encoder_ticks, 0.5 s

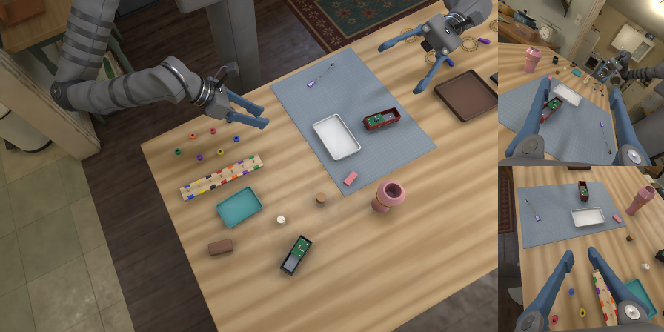R joints 27 47 -39 133 -136 81 -53, 413 -66 122, 22 67 -71, 97 -8 23, 30. L joints -8 58 1 97 -57 78 -93, 451 308 162, 31 -95 -7, -88 -31 36, 124. Camera 857 -193 858, -40 6 -91, 36 93 -9
2359,2580,1604,3560,497,2966,1450,30,1954,2710,2055,3155,1398,2936,987,124

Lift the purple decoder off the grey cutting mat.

2653,2302,1258,3502,282,3244,1574,30,1952,2711,2057,3156,1399,2935,987,124
